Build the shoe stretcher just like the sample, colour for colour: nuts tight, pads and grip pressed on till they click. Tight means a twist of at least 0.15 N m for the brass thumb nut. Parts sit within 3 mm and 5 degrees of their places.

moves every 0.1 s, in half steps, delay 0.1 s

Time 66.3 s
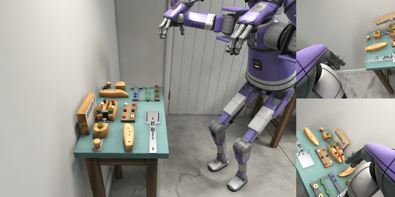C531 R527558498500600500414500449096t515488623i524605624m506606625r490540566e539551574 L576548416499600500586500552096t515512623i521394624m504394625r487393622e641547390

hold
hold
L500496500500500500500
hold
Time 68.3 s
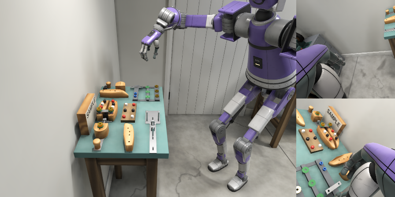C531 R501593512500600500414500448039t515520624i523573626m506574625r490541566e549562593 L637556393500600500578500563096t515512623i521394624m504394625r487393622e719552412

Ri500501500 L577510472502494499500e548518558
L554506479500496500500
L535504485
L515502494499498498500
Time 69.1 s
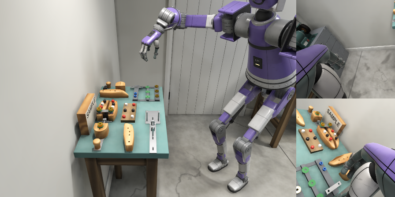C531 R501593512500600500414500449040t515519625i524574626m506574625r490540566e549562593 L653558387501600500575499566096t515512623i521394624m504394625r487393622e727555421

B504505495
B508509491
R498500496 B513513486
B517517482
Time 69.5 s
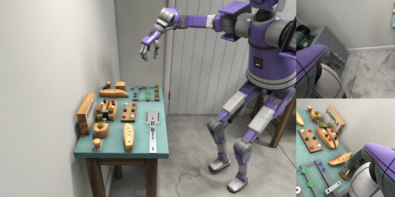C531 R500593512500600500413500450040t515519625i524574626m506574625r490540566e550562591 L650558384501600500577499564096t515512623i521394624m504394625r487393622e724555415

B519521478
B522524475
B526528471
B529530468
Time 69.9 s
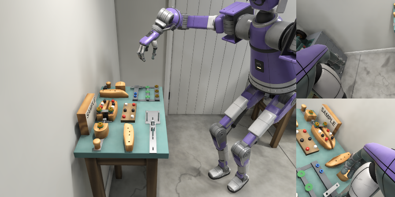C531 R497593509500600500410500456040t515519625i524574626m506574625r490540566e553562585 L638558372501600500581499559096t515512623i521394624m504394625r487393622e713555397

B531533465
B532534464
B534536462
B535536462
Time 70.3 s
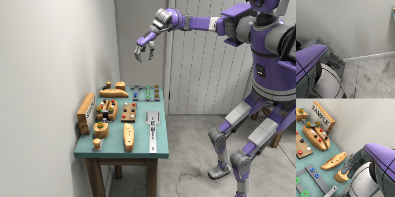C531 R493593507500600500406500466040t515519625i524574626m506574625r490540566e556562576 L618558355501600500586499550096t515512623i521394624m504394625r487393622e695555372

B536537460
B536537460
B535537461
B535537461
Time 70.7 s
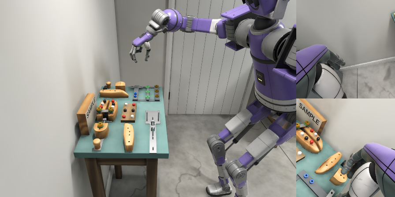C531 R487593504500600500403500477040t515519625i524574626m506574625r490540566e558562566 L594558339501600500592499540096t515512623i521394624m504394625r487393622e672555346

B534535462
B532534464
B530532466
B528529469
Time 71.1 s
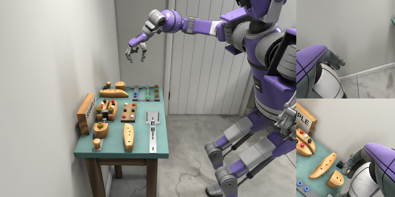C531 R482593503500600500401500488040t515519625i524574626m506574625r490540566e559562556 L570558327501600500596499529096t515512623i521394624m504394625r487393622e649555326

B526527471
B523524474
B518520479
B515516483
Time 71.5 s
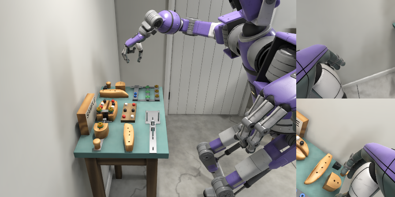C531 R477593502500600500400500496040t515519625i524574626m506574625r490540566e559562549 L550558319501600500598499521096t515512623i521394624m504394625r487393622e631555313

B512513486
B508509490
B504505495
hold
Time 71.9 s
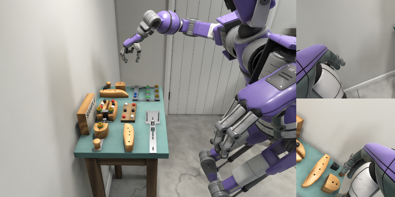C531 R476593502500600500400500500040t515519625i524574626m506574625r490540566e559562547 L542558317501600500598499518096t515512623i521394624m504394625r487393622e624555308

hold
hold
hold
hold
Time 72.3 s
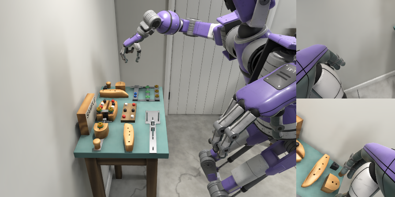C531 R476593502500600500400500500040t515519625i524574626m506574625r490540566e559562547 L542558317501600500598499518096t515512623i521394624m504394625r487393622e624555308

Rt500499500i500501500m500499500
Rt500493501i499509501m499490495
Rt500482501i496520501m499478480
Rt500474499i494524499m500472461
Rt500476498i494522497m501481457
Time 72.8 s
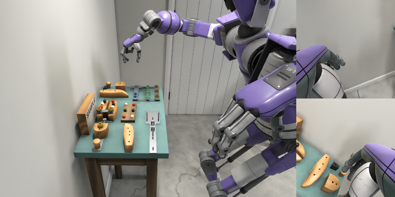C531 R476593502500600500400500500050t515507626i521589627m505557612r490540566e559562547 L542558317501600500598499518096t515512623i521394624m504394625r487393622e624555308

Ri495512497m501493472
hold
Rm500500496
hold
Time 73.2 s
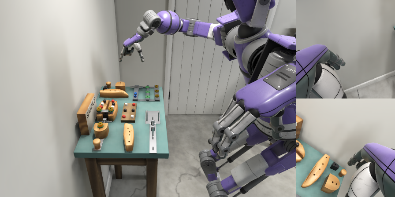C531 R476593502500600500400500500071t515488623i515605624m506544575r490540566e559562547 L542558317501600500598499518096t515512623i521394624m504394625r487393622e624555308

hold
R498486501t500504501i500496501
R494478500t500512502i500488502
R474504500499500503500t500516501i500483501
R452540500500500504500t500514500i500486500
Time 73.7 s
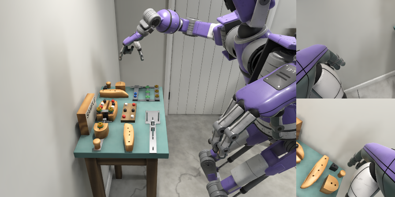C531 R475590502500600500400500500060t515496624i515597625m506544574r490540566e558562546 L542558317501600500598499518096t515512623i521394624m504394625r487393622e624555308

R437562500500498506500t500510500i500489500
R431570501501498508500t500511500i500489500
R428574500499500509500t500514500i500487500
R428576500499500509500t500512500i500488500
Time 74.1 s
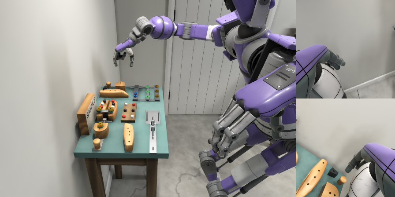C531 R462603502496600500400496499036t515511625i515580625m506544574r490540566e551569541 L542558317501600500598499518096t515512623i521394624m504394625r487393622e624555308

R429574502500498511500t500510500i500490500
R432570503500498511500t500508500i500495500
R435566501501500508500t501502500i500496500
R442560501501500508500t501503500
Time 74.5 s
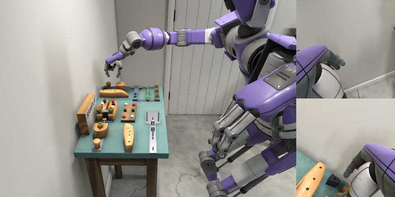C531 R446619503490599499401490498018t515524625i515570625m506544574r490540566e543576534 L542558317501600500598499518096t515512623i521394624m504394625r487393622e624555308

R457546501t501507498i501490498m500500499r500500499
R470530502500500504500t500502500i500499500m500499500r501500500
R485514500m500500501r501500500
Ri499504501m500500501r500500501
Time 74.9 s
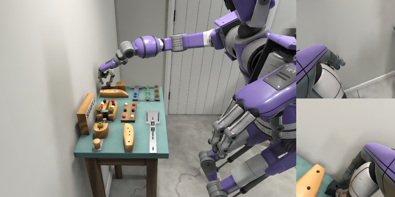C531 R438627503487599499401487498012t516527624i516565625m506543574r490540566e539579529 L542558317501600500598499518096t515512623i521394624m504394625r487393622e624555308

R500500500501500502500r499500500
hold
hold
R500504500
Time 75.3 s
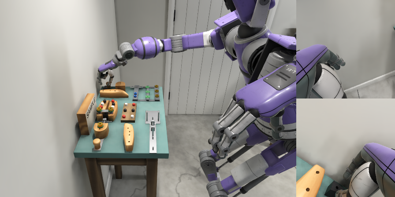C531 R438627503486599500401486498015t515526625i515567626m506544575r490540566e539579529 L542558317501600500598499518096t515512623i521394624m504394625r487393622e624555308

R498508501
R498512501
R500512500500502500500
R500510500
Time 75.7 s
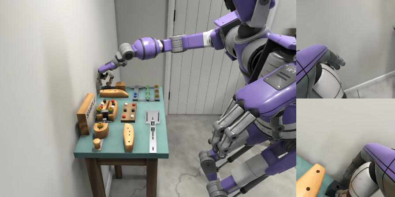C531 R438629503486599500401486498015t515526625i515567626m506544575r490540566e539580528 L542558317501600500598499518096t515512623i521394624m504394625r487393622e624555308

R500508500
R500510500
R500510500
R500510500
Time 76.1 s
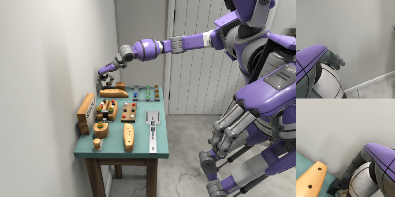C531 R438631503486599500401486499015t515526625i515567626m506544575r490540566e539581528 L542558317501600500598499518096t515512623i521394624m504394625r487393622e624555308

R500510500
R500510500
R500510500
R500510500
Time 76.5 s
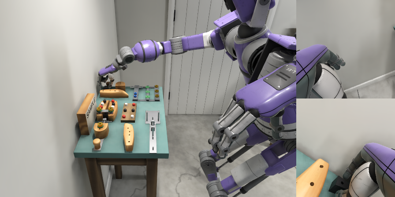C531 R438633503486599500401486499015t515526625i515567626m506544575r490540566e539582528 L542558317501600500598499518096t515512623i521394624m504394625r487393622e624555308

R500510500
R500508500
hold
hold
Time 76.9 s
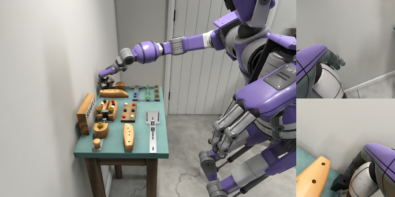C531 R438635503486599500401486499015t515526625i515567626m506544575r490540566e539582527 L542558317501600500598499518096t515512623i521394624m504394625r487393622e624555308

hold
Rt500506500i500495500
hold
Rt500506500i500494500
Rt499505500i500494500
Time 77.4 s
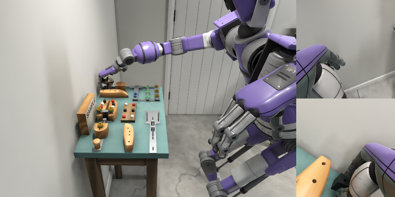C531 R438635503486599500401486499007t515531625i515563626m506544574r490540566e539582527 L542558317501600500598499518096t515512623i521394624m504394625r487393622e624555308

Rt500505500i501494500
Rt500502499i501496499
R500500500t501507497i501493497m500500498r500500498
Rt501511496i501489496m500500497r500500497
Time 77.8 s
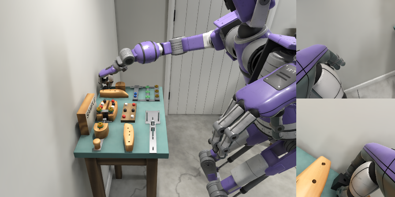C531 R438635503486599500401486499005t515532625i516560626m506544574r490540566e539582527 L542558317501600500598499518096t515512623i521394624m504394625r487393622e624555308

R500492500t501512496m500500497
R500476500t501512497m500500497r500500497
R505454496m500500497r500500497
R515434489m500500497
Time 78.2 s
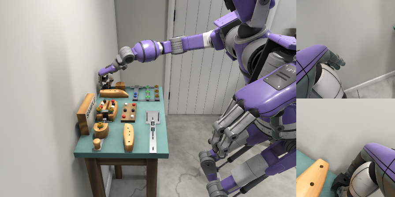C531 R438630502486599500401486499004t515533624i516560625m506544570r490540562e539581529 L542558317501600500598499518096t515512623i521394624m504394625r487393622e624555308

R536440476499500498500i502489496m500500497r500501497
R565466458500500496500
R585492445m500500497r500501497
R590502441500500496500
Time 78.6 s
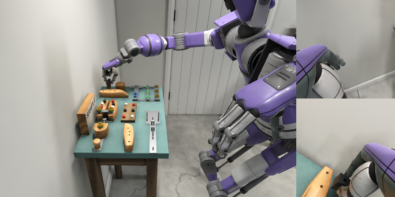C531 R450622494487599500401487499004t515533624i516560625m506544567r490541559e545578535 L542558317501600500598499518096t515512623i521394624m504394625r487393622e624555308

R590502441500502494500m500500497r500501498
R590502441500502494500
R589504439500500494500m500500497r500501499
R588504441500500494500
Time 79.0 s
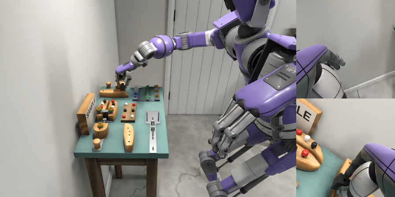C531 R469622482490599500401490500004t515533624i516560625m506544564r490542557e550579538 L542558317501600500598499518096t515512623i521394624m504394625r487393622e624555308

R592504440
R590504441500500496500
R579518445500500494500
R560542457
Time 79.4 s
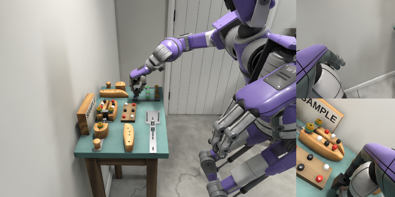C531 R488623470493600500400493500004t515533624i516560625m506544563r490543556e551582537 L542558317501600500598499518096t515512623i521394624m504394625r487393622e624555308

R540556472e502526488
R517550489e504516494
R503534497499500498500
hold
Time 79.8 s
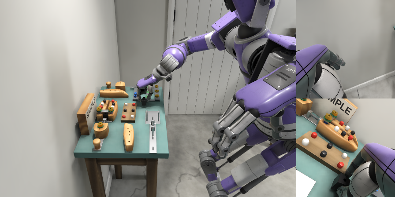C531 R493633466494600500400494500004t515533624i516560625m506544563r490543556e552586536 L542558317501600500598499518096t515512623i521394624m504394625r487393622e624555308

R500504500
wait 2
R500502500t502512496i501490497m500501500
R500504500
R500506500
